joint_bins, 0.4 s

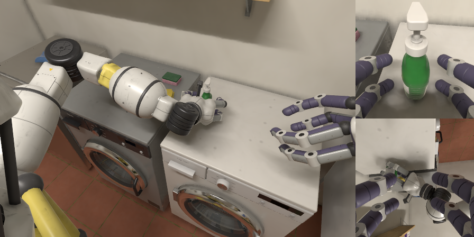R joints 92 39 -61 89 123 -80 -128, 711 -97 249, -6 77 -64, -100 -8 0, 70, tips 29 -48 235, 29 47 235, -29 47 235, -29 -48 235. L joints 107 36 -107 118 -138 91 16, 832 276 44, 80 29 -53, 34 -94 0, 90, tips 29 58 235, 29 -58 235, -29 -58 234, -29 58 235. Torso joints 439. Camera 230 -129 704, 49 48 -73, 67 -74 -4

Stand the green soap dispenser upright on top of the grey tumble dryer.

128 128 128 128 128 128 128 88 128 128 128 128 128 128 128 128 128 128 128 128 128 128 128 128 128 128 128 94 128 123 128 128 132 128 128 130 128 128 126 128 128
